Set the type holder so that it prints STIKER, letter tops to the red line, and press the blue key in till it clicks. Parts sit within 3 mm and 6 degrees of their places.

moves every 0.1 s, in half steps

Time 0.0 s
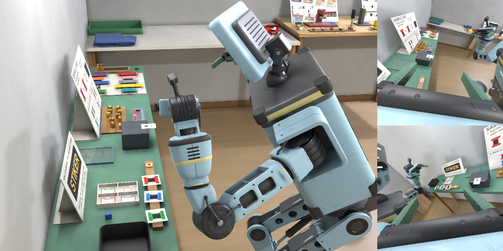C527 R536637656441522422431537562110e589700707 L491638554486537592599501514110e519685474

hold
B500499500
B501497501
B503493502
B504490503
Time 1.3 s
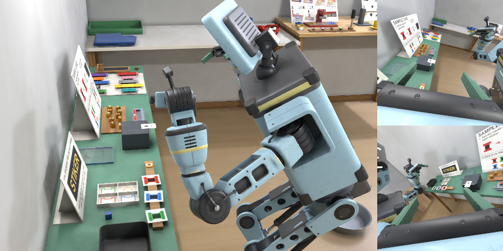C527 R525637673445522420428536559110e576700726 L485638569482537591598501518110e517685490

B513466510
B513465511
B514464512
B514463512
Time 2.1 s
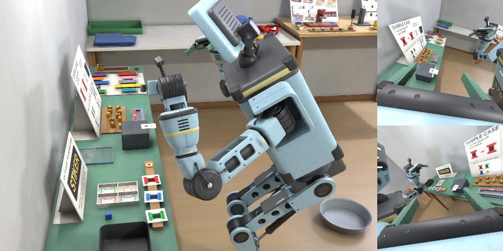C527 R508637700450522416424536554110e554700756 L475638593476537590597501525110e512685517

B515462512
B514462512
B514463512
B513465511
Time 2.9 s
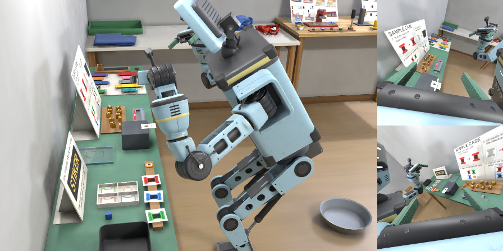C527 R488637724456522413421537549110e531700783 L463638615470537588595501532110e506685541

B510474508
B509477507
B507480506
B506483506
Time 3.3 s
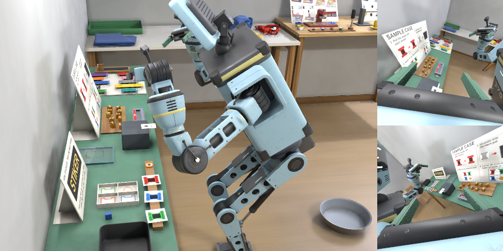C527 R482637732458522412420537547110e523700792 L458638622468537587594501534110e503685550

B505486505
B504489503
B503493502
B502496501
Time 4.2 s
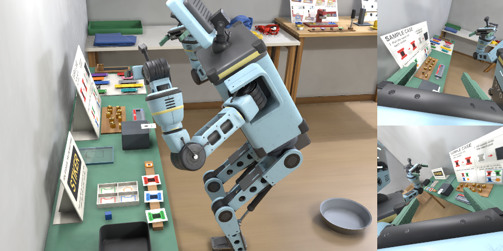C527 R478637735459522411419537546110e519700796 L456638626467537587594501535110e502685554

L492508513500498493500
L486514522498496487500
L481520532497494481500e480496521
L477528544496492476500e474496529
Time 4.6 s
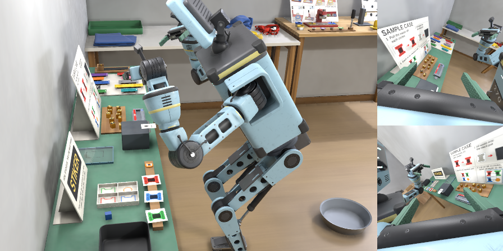C527 R478637735459522411419536546110e519700796 L453641630469542585592493537110e499684556

L473536554496490472500e470494534
L472540562492488467500e465490538
L471546572488484464500
L473554578486480464500
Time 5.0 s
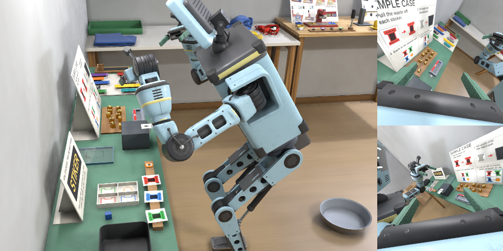C527 R478637735459522411419537546110e519700796 L448650644473554580584473547110e492682565

L476560583482478466500
L479566588478474467500
L482568589476470471500
L487572585473466474500e467472565
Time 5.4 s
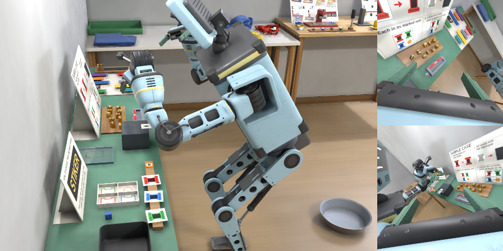C527 R478637735459522411419537546110e519700796 L443664663475572565565463566110e483678578

L490572579472462480500e470468563
L490572572472458487500e472464567
L492568563472458494500e478468568
L492564553472458502500e482468567
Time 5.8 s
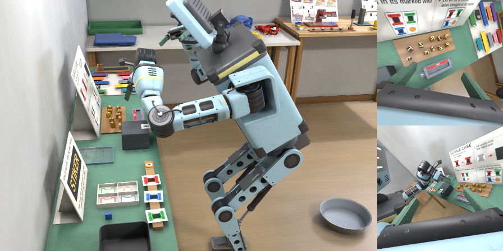C527 R478637735459522411419537546110e519700796 L441680679468586539538474589110e477670593

L491558544475458509500e486468565
L490550535478460517500e489466560
L487540528481464522500e494470559
L487530523485466524500e496470555
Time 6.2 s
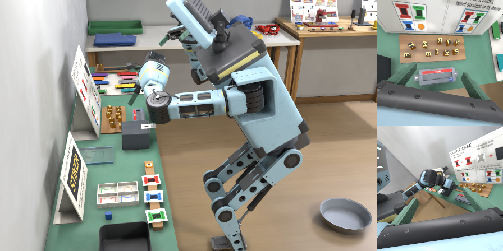C527 R478637735459522411419537546110e519700796 L439692688450586512511493599110e475663607

L488524518489470527500e499476549
L486516512492474527500e501482545
L487510509493480526500e502480535
L488506508496484522500e502482532
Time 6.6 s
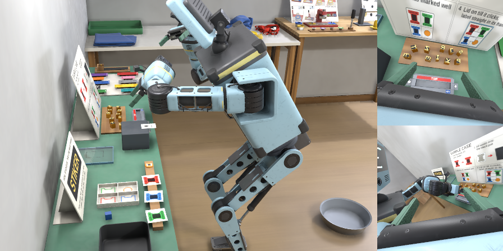C527 R478637735459522411419537546110e519700796 L436696691433574495492500600110e475659616

L490502507496488519500e503488522
L493500504497492514500e502492518
L497502502498496508500e501494509
hold
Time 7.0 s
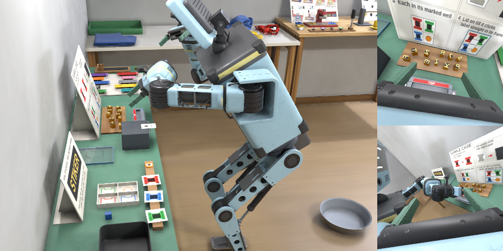C527 R478637735459522411419537546110e519700796 L434696692426566489485500599110e476656621

hold
hold
L487506499500502500460e499490496
L472512497500504500460e498480494
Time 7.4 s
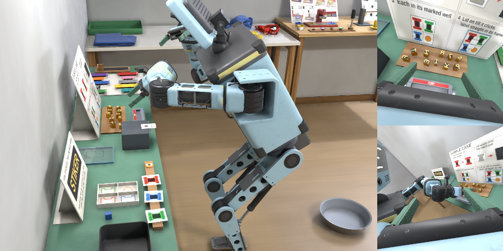C527 R478637735459521411419537546110e519700796 L434697692426566489486500599110e475656620

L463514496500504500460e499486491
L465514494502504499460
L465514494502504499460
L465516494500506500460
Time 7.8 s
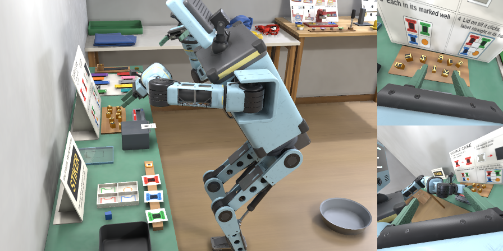C527 R478637735459522411419537546110e519700796 L426700691426567491489500599053e475655619

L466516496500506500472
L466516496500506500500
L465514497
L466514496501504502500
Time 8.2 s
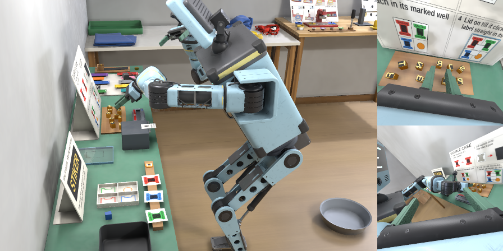C527 R478637735459522411419537546110e519700796 L418704690426567494492500600025e475656618

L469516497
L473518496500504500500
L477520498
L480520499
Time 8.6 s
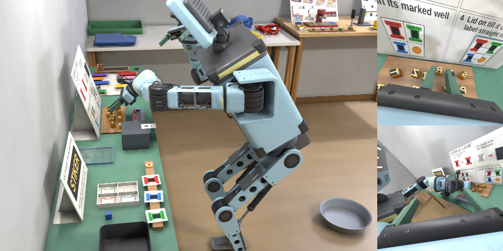C527 R478637735459522411419537546110e519700796 L412708689425566496495500600025e475659618

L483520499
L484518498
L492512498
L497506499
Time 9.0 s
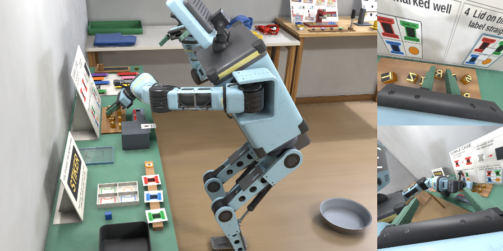C527 R478637735459522411419537546110e519700796 L409711689425566496495500600025e476661620

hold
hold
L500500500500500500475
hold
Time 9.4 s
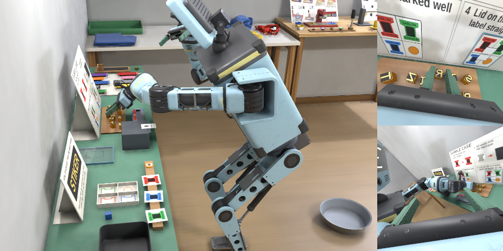C527 R478637735459522411419537546110e519700796 L409712689425566496495500600021e476661620

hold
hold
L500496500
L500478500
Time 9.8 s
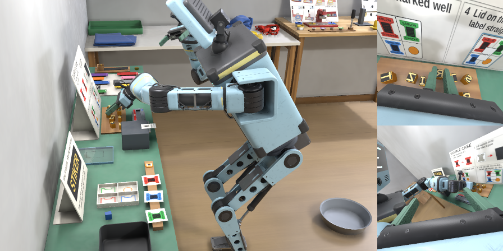C527 R478637735459522411419537546110e519700796 L409711690425566496495500600016e476661620

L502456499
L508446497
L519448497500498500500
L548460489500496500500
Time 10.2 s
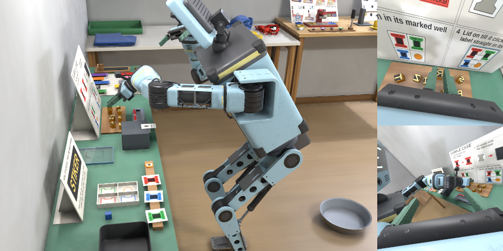C527 R478637735459522411419537546110e519700796 L412700689425566496494500600016e475656618

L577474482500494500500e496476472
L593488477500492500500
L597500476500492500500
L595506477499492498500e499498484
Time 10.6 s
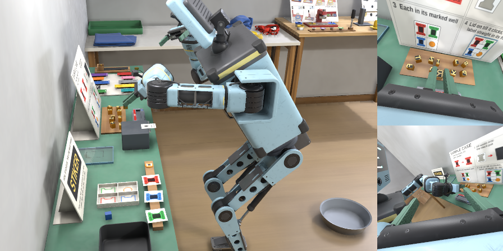C527 R478637735459521411419537546110e519700796 L432698683425566493489499599016e474653611

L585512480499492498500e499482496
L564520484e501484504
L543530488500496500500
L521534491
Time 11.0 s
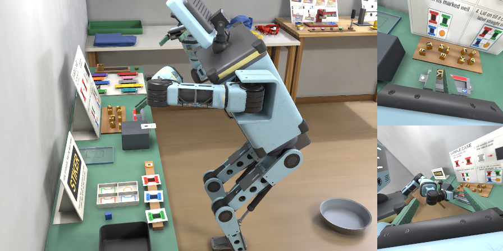C527 R478637735459521411419537546110e519700796 L445703680426566490486499599016e474651610

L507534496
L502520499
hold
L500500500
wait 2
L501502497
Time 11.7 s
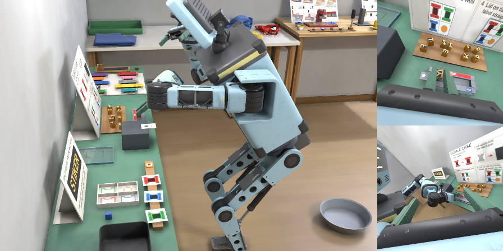C527 R478637735459522411419537546110e519700796 L445706680426567490486499599016e474654610

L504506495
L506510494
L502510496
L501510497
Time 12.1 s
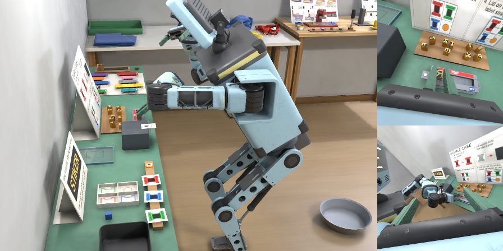C527 R478637735459522411419537546110e519700796 L446708679426566490486499599016e474655609

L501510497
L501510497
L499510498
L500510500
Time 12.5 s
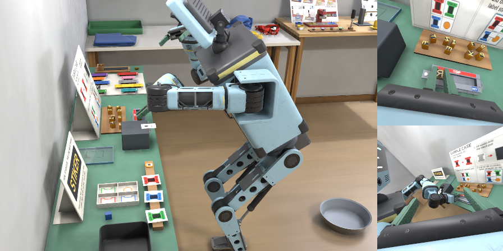C527 R478637735459522411419537546110e519700796 L445710678426567490486499599016e474656609

L500506500
hold
hold
L500500500500500500500
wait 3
L500500500500500500515
L500500500500500500508
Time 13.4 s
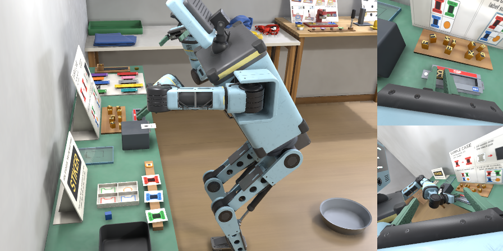C527 R478637735459522411419537546110e519700796 L446710678426566490486499599020e474656609

hold
hold
L501496502
L508482502e500476507
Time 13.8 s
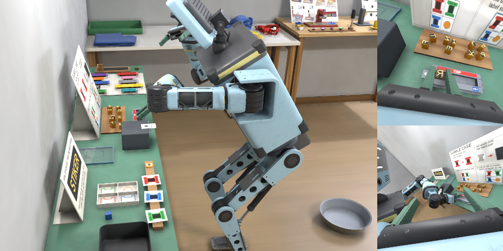C527 R478637735459522411419537546110e519700796 L446710678426566490486499599024e474656609

L512468504499502498503e500454507
L499462503499504498500e499456496
L477464501501508497507e500472486
L445478501501514497500e501480468
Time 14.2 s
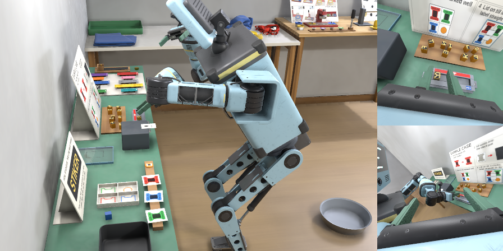C527 R478637735459522411419537546110e519700797 L445703679426567492489500599034e474648608

L423490501501520497500
L426504501501520497500
L441514501501516497500
L462520501
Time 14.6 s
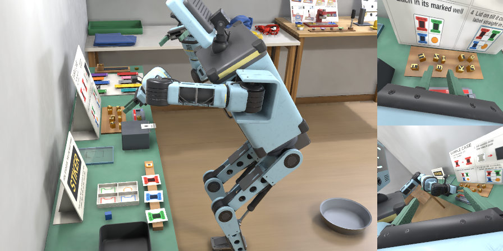C527 R478637735459522411419537546110e519700796 L430703679427569502502500600034e474647603

L480522499500504500500
L493514500
hold
hold
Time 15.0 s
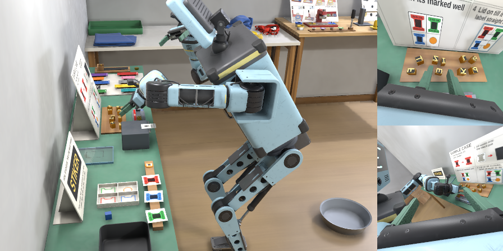C527 R478637735459522411419537546110e519700796 L427706679427569503504500600034e474649602

L500502500500500500494
L496508501
L490516499
L488518501
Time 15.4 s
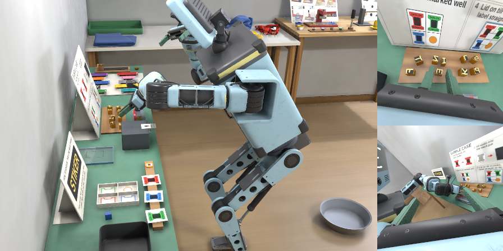C527 R478637735459522411419537546110e519700796 L426708679427569503504500600028e474651603

L486518500
L486516500
L488514501
L494510499
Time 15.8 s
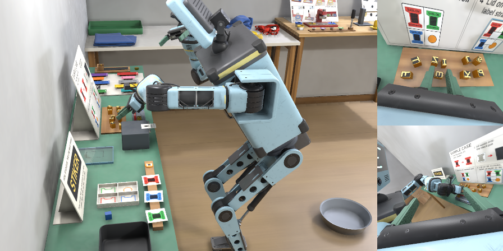C527 R478637735459522411419537546110e519700796 L423712679427569503504500600028e474653604

L497504499
hold
hold
L500500500500500500472
hold
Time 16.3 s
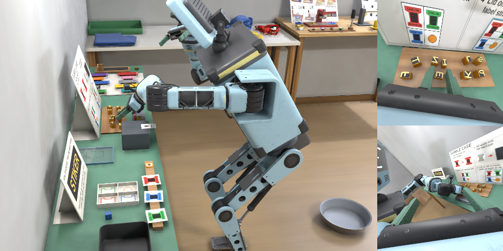C527 R478637735459522411419537546110e519700796 L423712679427569503504500600025e474653604

hold
hold
L500496500
L500478500e499480503
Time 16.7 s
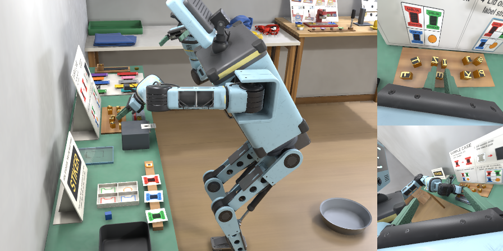C527 R478637735459522411419537546110e519700796 L423712679427569503504500600019e474653604

L503458501
L504450502
L504454502500504500500
L508468504500518500500
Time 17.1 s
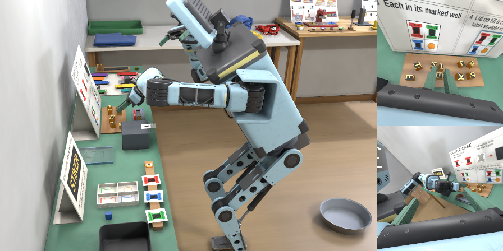C527 R478637735459521411419537546110e519700796 L423702680427569504505500600019e474647603

L512486507500528500500
L514494507500534500500
L516496509500536500500e506492458
L517496508500536500500e507492460
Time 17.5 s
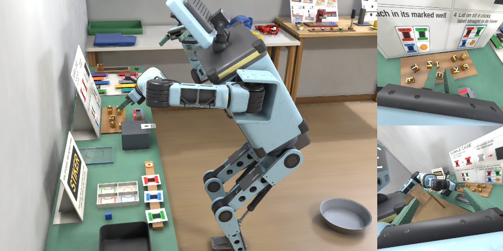C527 R478637735459522411419537546110e519700796 L427700681430569521529500596019e475645594

L518498509500536500500e508490461
L518498509502536499500
L520500508502536499500
L520500508500536500500
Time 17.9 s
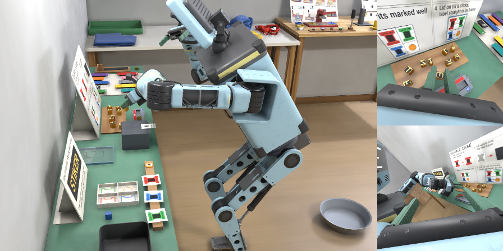C527 R478637735459522411419537546110e519700796 L431699683439568539554500584019e477644587

L520500508500536500500
L519500507500536500500e509482477
L519500507500536500500
L520500508500536500500
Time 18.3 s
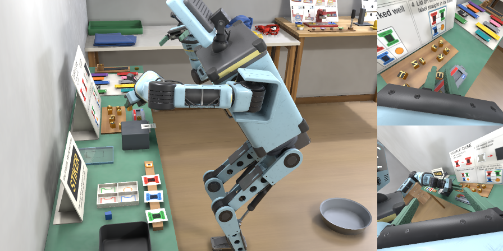C527 R478637735459521411419536546110e519700796 L435699685451568554575500566019e479641581

L522502507499536498500
L521500506500536500500
Re498500501 L523500506500536500500e506470498
L525502505500536500500
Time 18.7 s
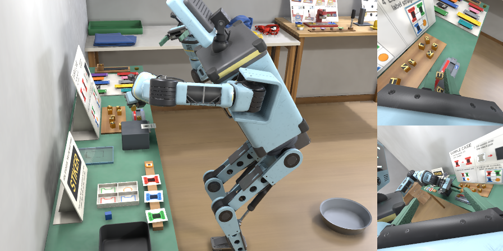C527 R478637735459522411419537546110e519700796 L440700686468569565590500544019e480636580

L522502504500536500500
L519504504500534500500
L519506504500532500500
L516512502500524500500
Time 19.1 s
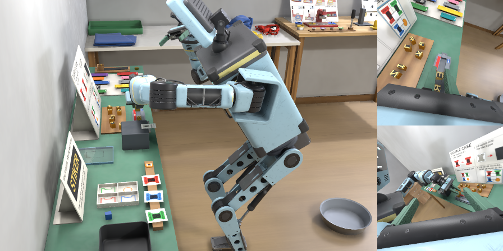C527 R478637735459522411419537546110e519700796 L445701687485568571598500520019e480641578

L511522498500514500500
L505530497
L501530497
L499518498
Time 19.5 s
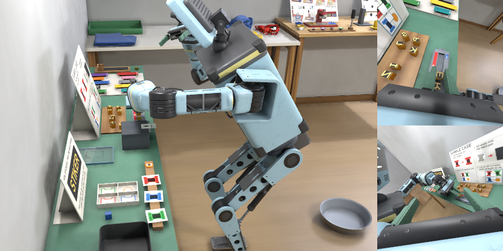C527 R478637735459522411419537546110e519700796 L446706686490568572599500514019e480648577

hold
hold
L502500499
L502504496
L503506493500498500500
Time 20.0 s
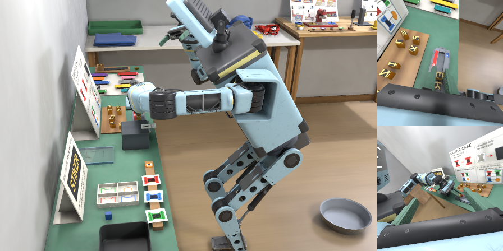C527 R478637735459522411419537546110e519700796 L446707686490568572599500514019e480648577

L503508493
L502508496
L501510497
L501510497
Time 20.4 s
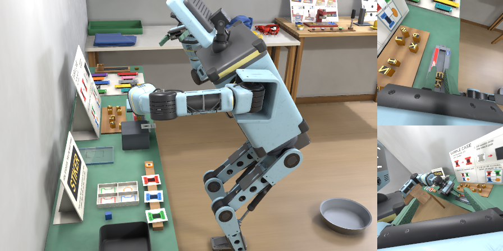C527 R478637735459522411419537546110e519700796 L446709685489568572599500515019e480649576

L501512497e498500504
L499510498
L500506500
hold
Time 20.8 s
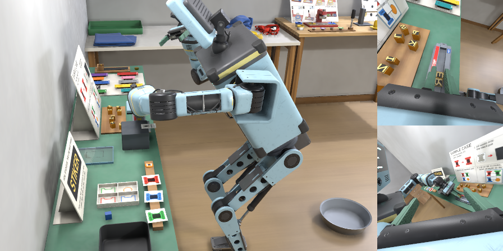C527 R478637735459522411419536546110e519700796 L446711684489568572599500515019e480649576

hold
L500504500499500498515
L500504500499500498508
hold
